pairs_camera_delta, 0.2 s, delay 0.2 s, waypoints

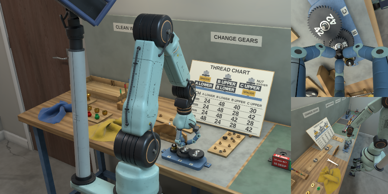R 165 197 1480, 6 91 40, -99 1 12, 16, tips 0 -16 133, 14 7 133, -14 8 133. Base. Camera 863, -7 -91 -40

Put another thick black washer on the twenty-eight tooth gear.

position x=+2 y=+18 z=+8 rotation rx=+0.1 ry=+0.0 rz=-0.1 grip=-15 thumb thumb_x=+0 thumb_y=+3 thumb_z=-2 index index_x=-5 index_y=-3 index_z=-3 middle middle_x=+6 middle_y=-3 middle_z=-4 | base forward=-1 left=+0 turn_left=+0.0
